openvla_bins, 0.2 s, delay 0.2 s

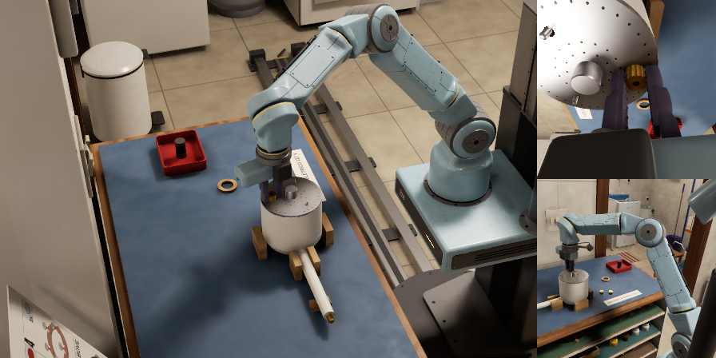R 13 27 1785, 3 78 62, -87 32 -36, 16. Camera 2172, -3 -78 -62

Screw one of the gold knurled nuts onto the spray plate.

128 130 126 129 190 177 0
